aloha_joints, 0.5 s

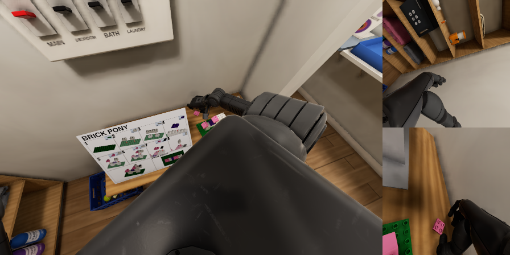R joints -19 46 1 104 42 -44 -16, 353 -402 769, 7 -17 -98, 92 38 -1, 28, tips 16 17 107, 16 77 108, 7 44 74, -10 40 66, -21 39 59. L joints 11 37 -9 123 -16 -62 163, 534 356 1128, 97 -21 13, -25 -88 40, 96, tips 15 12 123, 21 -106 124, 4 -106 125, -13 -107 122, -28 -104 102. Torso joints 364. Base. Head -44 62. Camera 38 -45 1437, 34 -33 -88, -69 -72 0
[0.191, 0.645, -0.149, 2.139, -0.276, -1.077, 2.851, 1.00, 0.015, 0.012, 0.123, 0.021, -0.106, 0.124, 0.004, -0.106, 0.125, -0.013, -0.107, 0.122, -0.028, -0.104, 0.102, -0.332, 0.797, 0.013, 1.821, 0.735, -0.760, -0.273, 0.30, 0.016, 0.017, 0.107, 0.016, 0.077, 0.108, 0.007, 0.044, 0.074, -0.010, 0.040, 0.066, -0.021, 0.039, 0.059, 0.364, 0.000, 0.000, 0.000, -0.768, 1.081]

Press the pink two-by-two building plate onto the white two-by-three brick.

[0.191, 0.645, -0.149, 2.139, -0.276, -1.077, 2.851, 1.00, 0.015, 0.012, 0.123, 0.021, -0.106, 0.124, 0.004, -0.106, 0.125, -0.013, -0.107, 0.122, -0.028, -0.104, 0.102, -0.305, 0.760, -0.045, 1.721, 0.727, -0.673, -0.331, 0.25, 0.017, 0.021, 0.107, 0.016, 0.073, 0.108, 0.007, 0.044, 0.074, -0.010, 0.040, 0.066, -0.021, 0.039, 0.059, 0.364, 0.000, 0.000, 0.000, -0.766, 1.080]
